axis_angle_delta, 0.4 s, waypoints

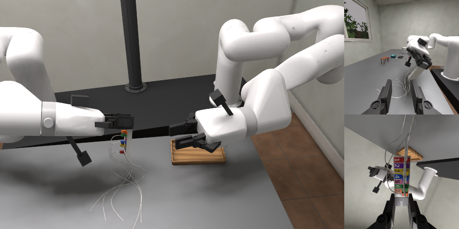R 368 -78 959, -8 96 -28, -88 -20 -44, 24. L 433 57 944, 9 -100 0, -100 -9 0, 38. Camera 931 -78 1420, -76 17 -62, 22 98 0

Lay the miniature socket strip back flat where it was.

right position: 0.5 -1.0 -1.3; rotation: -0.43 -0.84 0.33 18.5; gripper: 0.0
left position: 0.5 0.3 -0.1; rotation: -0.84 0.49 0.22 0.1
